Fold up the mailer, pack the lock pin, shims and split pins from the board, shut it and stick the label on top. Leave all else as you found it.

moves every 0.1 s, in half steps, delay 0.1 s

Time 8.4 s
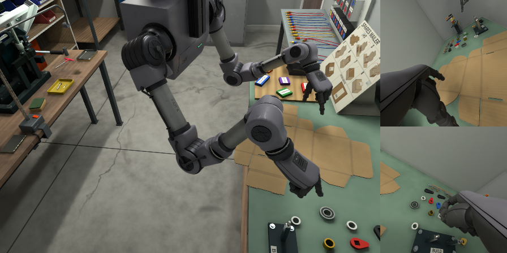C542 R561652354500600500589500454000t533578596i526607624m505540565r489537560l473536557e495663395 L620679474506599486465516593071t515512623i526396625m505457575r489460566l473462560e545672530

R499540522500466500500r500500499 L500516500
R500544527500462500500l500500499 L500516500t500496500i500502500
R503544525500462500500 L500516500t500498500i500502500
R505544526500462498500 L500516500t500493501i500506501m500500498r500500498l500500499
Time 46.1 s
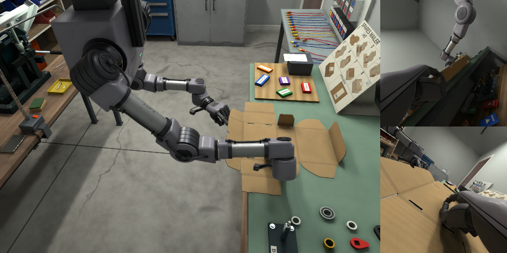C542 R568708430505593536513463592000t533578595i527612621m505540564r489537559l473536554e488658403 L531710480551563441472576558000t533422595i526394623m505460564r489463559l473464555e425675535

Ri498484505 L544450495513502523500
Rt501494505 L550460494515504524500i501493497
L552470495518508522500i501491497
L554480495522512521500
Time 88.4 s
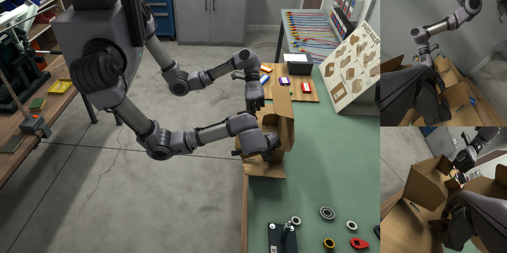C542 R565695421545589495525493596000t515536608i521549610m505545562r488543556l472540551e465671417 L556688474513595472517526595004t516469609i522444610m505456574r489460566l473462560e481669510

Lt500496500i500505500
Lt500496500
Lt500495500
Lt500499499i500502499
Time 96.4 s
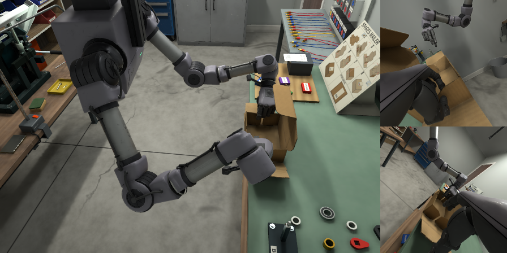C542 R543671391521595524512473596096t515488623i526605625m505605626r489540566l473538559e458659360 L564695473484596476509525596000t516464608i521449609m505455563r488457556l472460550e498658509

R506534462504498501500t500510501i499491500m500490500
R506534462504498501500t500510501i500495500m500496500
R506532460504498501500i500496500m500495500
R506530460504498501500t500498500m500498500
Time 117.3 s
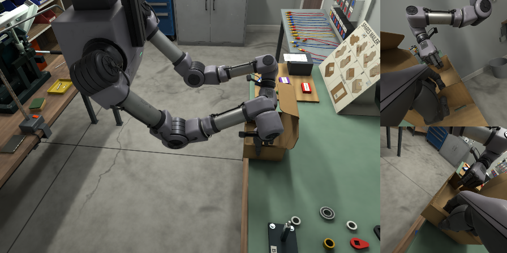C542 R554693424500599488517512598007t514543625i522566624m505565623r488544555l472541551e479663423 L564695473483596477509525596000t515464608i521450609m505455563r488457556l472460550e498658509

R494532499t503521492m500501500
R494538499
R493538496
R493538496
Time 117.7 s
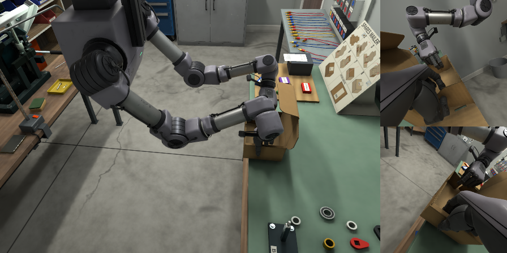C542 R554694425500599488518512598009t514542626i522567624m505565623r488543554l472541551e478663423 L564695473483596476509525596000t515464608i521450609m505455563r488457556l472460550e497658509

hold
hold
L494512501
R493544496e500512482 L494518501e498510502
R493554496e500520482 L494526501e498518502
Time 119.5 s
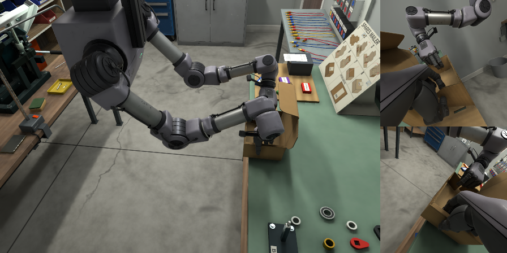C542 R554693426499599490518510598008t513543625i522567624m505565623r488543554l472541551e479664423 L564695473484596476510525596000t514464608i521450609m505455563r488457556l472460551e498658509

R491560496
R496502499500500500500 L498502500
R496500499
L496500499
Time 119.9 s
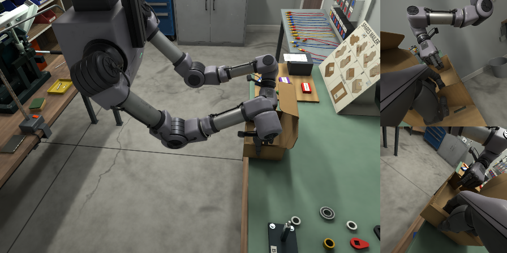C542 R554694426503599488518511598008t514543625i522566624m505565623r488543554l472541551e478665424 L564695473484596477510525596000t515464608i521450609m505455563r488457556l472460551e498658509

Rm500498499
hold
Ri500498499
R500506500505502505500t505530486i500493498m500493497
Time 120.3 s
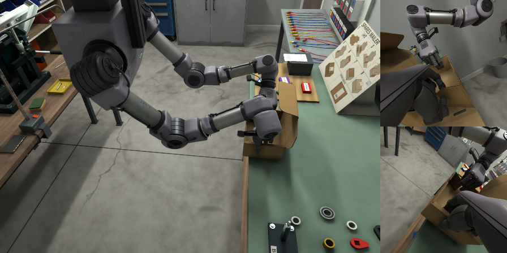C542 R554693426502599489517511598007t514545625i522567624m505565623r488544555l472541551e478664424 L564695472484596476510525596000t514464608i521450609m505455563r488457556l472460551e498658509

R498506500507502508500t505534483i499492497m500491496
R498504498506504511500t506535483i499491498m500490497
R497506497504504511500m500492497 Lt504493497
R497506497502504511500t507536482
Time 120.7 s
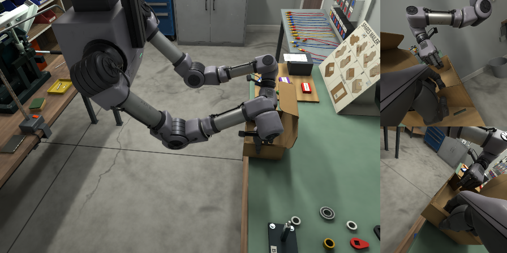C542 R554693426499600491518509598004t513545625i522564624m505563623r488544555l472541551e479664423 L564695473484596476510525596000t514464608i521450609m505455563r488457556l472460551e498658509

hold
R496512499502504509500
R494520499
R494526499
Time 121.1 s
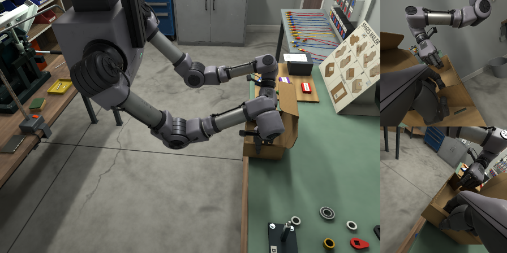C542 R554693426498600490518510598004t513544625i522564624m505563623r488544555l472541551e479664423 L564695473484596476510525596000t515464608i521450609m505455563r488457556l472460551e498658509

R495532497t507536482
R495538497
R495544497502506511500
R493546496
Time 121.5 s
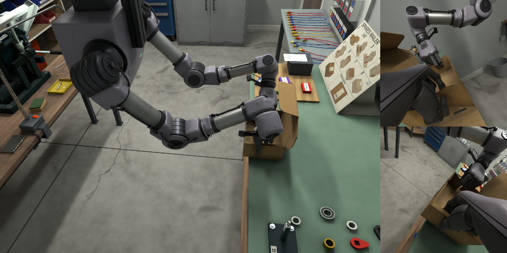C542 R554693426500599490518510598004t513544625i522563624m505562622r488543554l472541551e479664423 L564695473484596476510525596000t515464608i521450609m505455563r488457556l472460551e498658509

R493546496
R493546496503504515500
hold
hold
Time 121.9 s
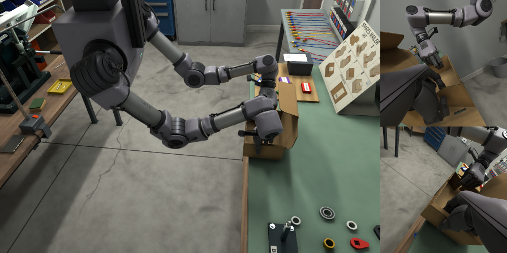C542 R554694426500599489518511598004t513543625i522562624m505562622r488543554l472541551e479664424 L564695473484596476510525596000t515464608i521450609m505455563r488457556l472460551e498658509

R495528497508506510500
R494512499511508504500t506536483i500495498m500495498
R494508499515506497500t506534484i500496498
R492506498519504490500t506533485m500495498
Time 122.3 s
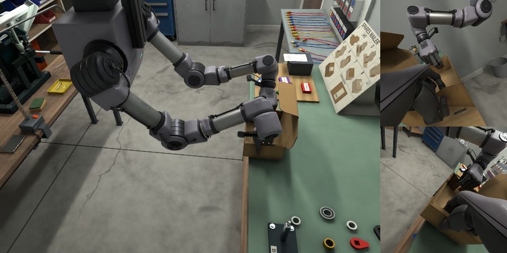C542 R554693426502600493520507598004t513544625i522563624m505563623r488544556l472541551e478665423 L564695473484596476510525596000t515464608i521450609m505455563r488457556l472460551e498659509

R493506496525502489500t506532485i500496499
R493506494532502493500t505531486m500495498
R495506493538500496500i500496499
R495506493537500498500r500499499
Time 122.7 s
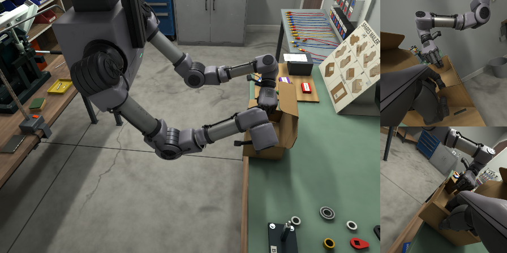C542 R554693426510599509519489598005t514544625i522563624m505563623r488545558l472541551e473669415 L564695473484596476510525596000t515464608i521450609m505455563r488457556l472460551e498658509

R495506495526502502500
R497506497514502503500i500496499r500499499
Rt505530487
Rr500499499
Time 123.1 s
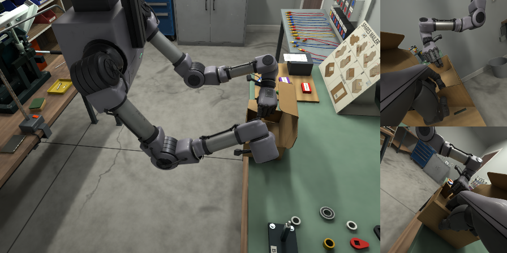C542 R554693426511597523518476595005t513544625i522564624m505564624r488546559l472541551e471670406 L564695473484596476510525596000t515464608i521450609m505455563r488457556l472460551e498658509

R496506501
R496510501507502508500
R494516499508502510500 Lt504492496
R494524499505502513500
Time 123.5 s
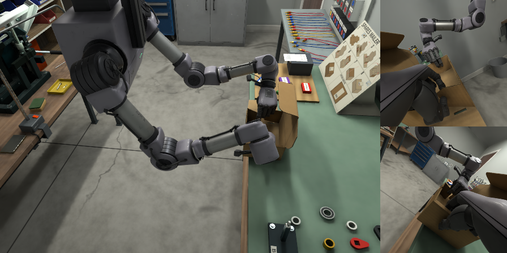C542 R554693426510596525519474595006t513544625i522564624m505564624r488546560l472541551e471670405 L564695473484596476510525596000t515464608i521450609m505455563r488457556l472460551e498658509

R496530499503500515500r500499499
R496536499502502519500
R496542499500502520500
Rm500493497
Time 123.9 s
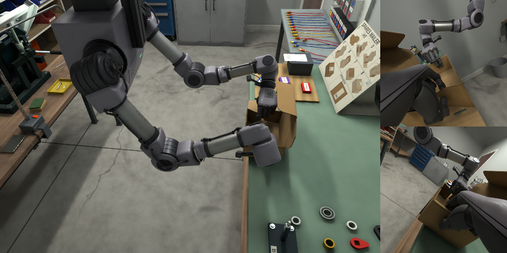C542 R554694425507596526519473594005t512545625i522566624m505565624r488547560l472541551e472669404 L564695472484596476510525596000t515464608i521450609m505455563r488457556l472460551e498658509

hold
R496540501501502516500
hold
hold
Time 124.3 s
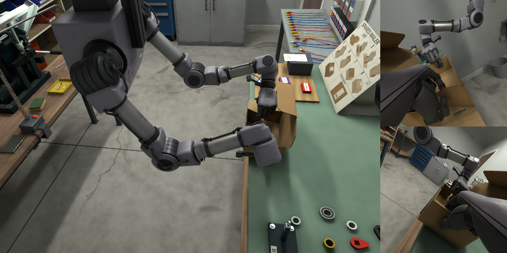C542 R554694425507596526519473594005t512546625i522566624m505566624r488547560l472541551e472669404 L564695472484596476510525596000t515464608i521450609m505455563r488457556l472460551e498658509

hold
Rt503518494i500497499m500496498r500499500 Lt503495498i500504498
Rt501503499i500499500m500499500r500499500 Lt501499500i500501500
Rt500499500i500501500m500501500r500500501 Lt500501500i500499500
Rr500501500
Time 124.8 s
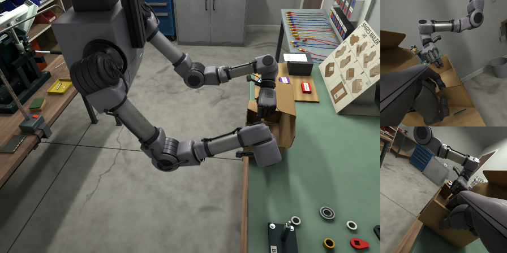C542 R554694425507596526519473594008t512544625i522567625m505566625r488547560l472541551e472669404 L564695472484596476510525596000t515465609i521449610m505455563r488457556l472460551e498658509

Rt500500499i500501500m500501500r500500501 Lt500501500i500499500
Ri500501500m500501500r500499500 Lt500501500i500499500
Rt500497499i500504500m500504500 Lt500505500i500496500
Rt502490499i501508500m500508500r500497502l500498503 Lt501508501i501490500m500501504r500502504l500502503
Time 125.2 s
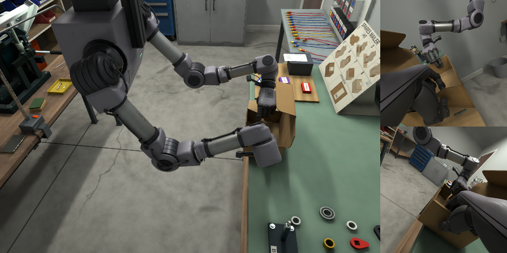C542 R554694426507596527519472594010t512542625i522568625m505567625r488547560l472541551e472669404 L564695472484596476510526596000t515466608i521448610m505455563r488457556l472460551e498658509

Rt503482498i501512500m500511500r501495504l500499504 Lt501509500i501487500m500500506r500503506l500501504
Rt502480500i501513501m500512501l500499504 Lt500509501i501487500m500500506r500502507l500501504
Rr501494507l500499504 Lt500509500i501488500m500500506r500501505l500501505
Rr501495507l500499504 Lt500508501i501492500m500501505r500500504
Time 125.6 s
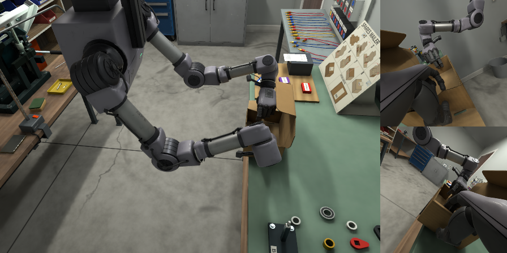C542 R554694426507596527519472594039t515526624i524580625m505579625r488544561l473539555e472669404 L564695472484596476510526596016t515476609i523435610m505456569r489460562l473461555e498658509

R494540499i500500499m500500499r501496507l500499503 Lt500504500l500501503
Ri500498500m500498500r500497506 Lt500501499
Ri500498500m500498500r500498506 Lt500499499m500500501
Ri500497500m500498500 Lt500498499l500500501
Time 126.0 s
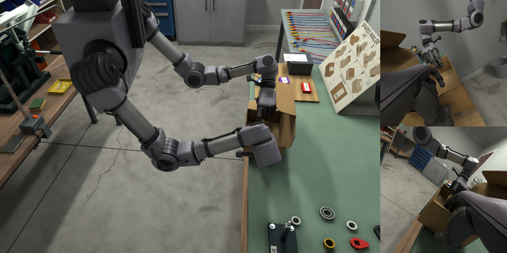C542 R554693426507596527519472594048t515519624i524583625m505582625r489539565l473538559e472670404 L564695472484596476510526596026t515483609i523427610m505457574r489460566l473462559e498658509

Rm500497500r500499505
Ri500497500m500497500
Ri500497500m500497500
Ri500497500m500497500r500500504
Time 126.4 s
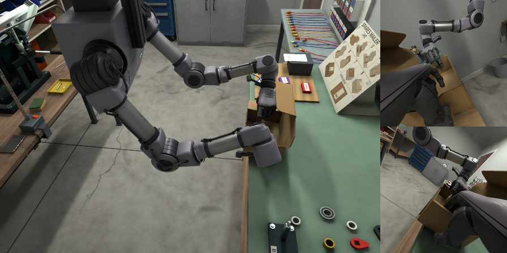C542 R554693425507596527519472594045t515519624i523579625m505578625r489538566l473538559e472670403 L564695472484596476510526596025t515481608i523427610m505456574r489460566l473462560e498658509

Ri500497500m500497500
Rm500497500
Ri500497500r500501504
hold
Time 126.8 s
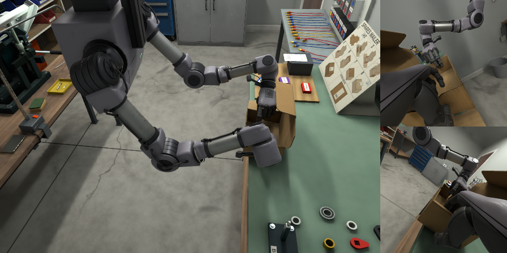C542 R554693425507596527519472594041t515519624i523576625m505575625r489538567l473538559e472670403 L564695472484596476510526596025t515481608i523427610m505456574r489460566l473462560e498658509

R496538501
R495530503r500501503
R497520503 L499498504
R497512503 L497492503
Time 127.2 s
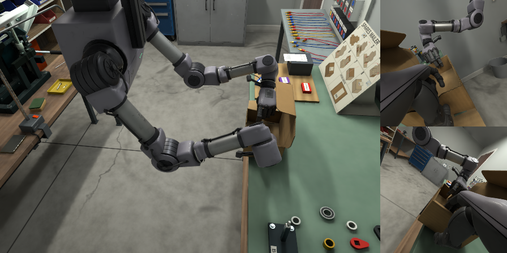C542 R554693425506596527520472594040t515519624i523574625m505574625r489540567l473538559e472670403 L564695472484596476510526596024t515481608i523427610m505456574r489460566l473462560e498659509

R497496503497500512500r500500502 L497488503
R498468508499500504500 L498486502
R499442512500500500500 L489476506
R502428509r500500498 L473448513
